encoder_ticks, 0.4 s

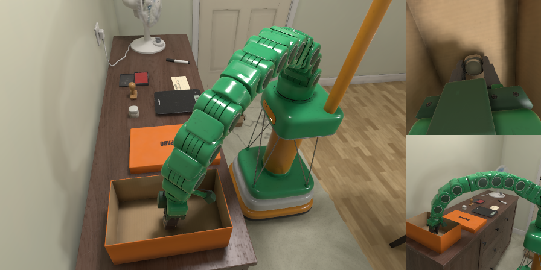R joints -39 22 -4 10 -6 22 48, 681 549 30, 21 0 -98, -1 -100 0, 38. Camera 680 931 734, -15 -70 -69, -98 17 4
1607,2295,2003,2163,1983,2298,2598,38

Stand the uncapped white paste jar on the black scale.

1608,2286,2003,2157,1989,2314,2592,0
